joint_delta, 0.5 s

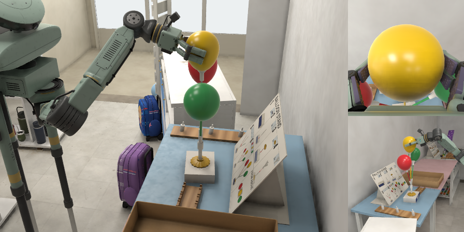R joints 49 108 -48 104 -119 82 51, 818 54 482, 95 9 -31, 9 -100 1, 108. Torso joints 618. Base. Camera 1059 -1065 877, -26 84 -48, 96 29 -2

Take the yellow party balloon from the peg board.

R503494496510495498505494
